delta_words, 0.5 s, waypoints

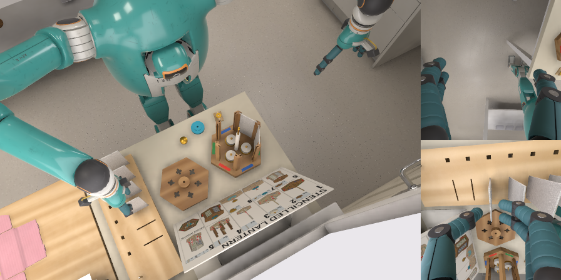R -268 866 157, 2 100 -4, -47 4 88, 24, tips 0 -21 145, 12 20 147, -12 20 147. L 362 778 555, 0 100 0, -88 0 -47, 126, tips 0 75 145, 12 -74 147, -12 -74 147. Base. Camera 1885, -3 93 36, 100 3 0

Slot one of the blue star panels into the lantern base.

R right 1 down 10 near 1 tipaway 0 close 6t500503499i500497499m500497499 L right 0 B500500500
